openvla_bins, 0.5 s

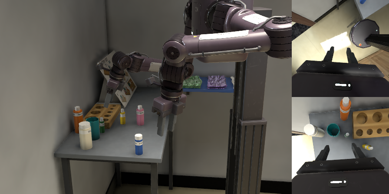R -173 22 1544, -31 88 35, 14 -33 93, 73. L 65 107 1098, -10 90 43, 71 -24 66, 41. Base. Camera 688, -2 -95 -32

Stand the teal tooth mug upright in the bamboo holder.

78 164 128 127 130 130 170 128 128 128 128 128 128 95 128 128 128
